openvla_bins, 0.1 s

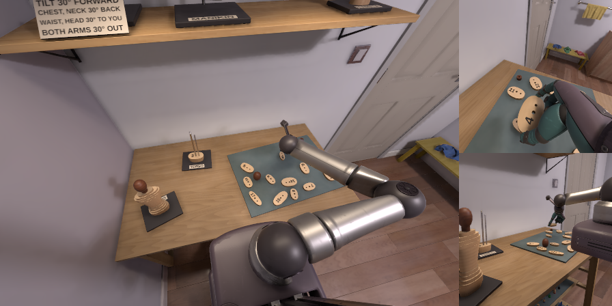R 323 -28 904, -11 21 97, 97 -19 15, 54, tips 15 0 125, 16 93 126, 6 45 63, -10 42 56, -22 42 51. Base. Camera 806, 0 -62 -78

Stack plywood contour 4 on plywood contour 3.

111 124 122 128 129 129 101 128 128 128 128 128 128 128 128 128 128 128 128 128 128 128 128 128 128
